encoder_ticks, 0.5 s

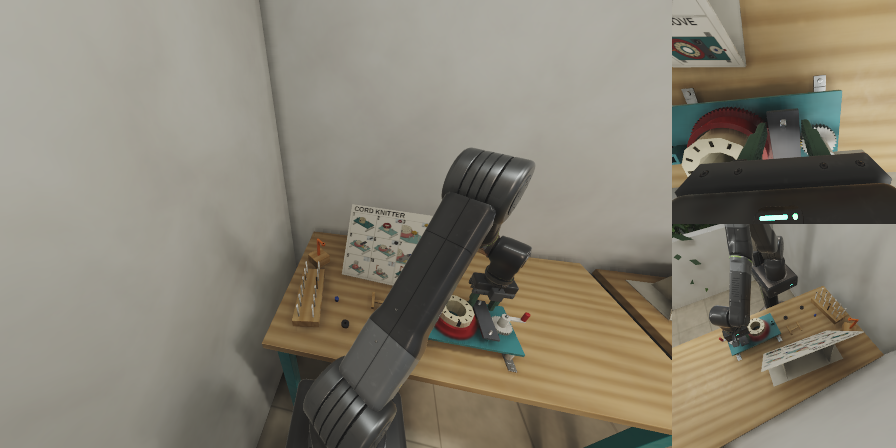R joints 42 49 79 0 52 -36, 425 -416 919, 1 0 -100, -11 -99 0, 49. Torso joints 502. Base. Camera -81 6 1562, 82 8 -57, 10 -100 0
2526,2605,2943,2050,2637,1638,49,502,0,0,2048

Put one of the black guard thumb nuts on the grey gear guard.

2487,2480,2998,2049,2707,1651,41,502,0,0,2048
